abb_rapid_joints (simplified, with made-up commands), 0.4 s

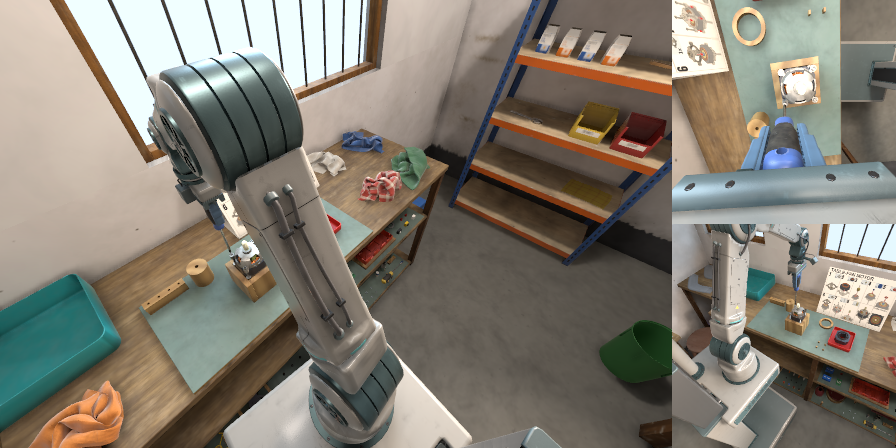R joints -10 19 -8 101 2 60 -93, 542 28 302, 0 -1 -100, -100 -9 0, 31. Torso joints 589. Base. Camera -15 100 781, 53 -43 -73, -63 -77 0
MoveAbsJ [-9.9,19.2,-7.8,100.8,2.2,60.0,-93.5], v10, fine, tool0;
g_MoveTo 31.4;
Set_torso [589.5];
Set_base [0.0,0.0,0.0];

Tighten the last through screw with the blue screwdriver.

MoveAbsJ [-4.7,19.2,-1.4,101.5,0.4,58.6,-124.3], v80, fine, tool0;
g_MoveTo 21.4;
Set_base [0.1,0.0,0.0];
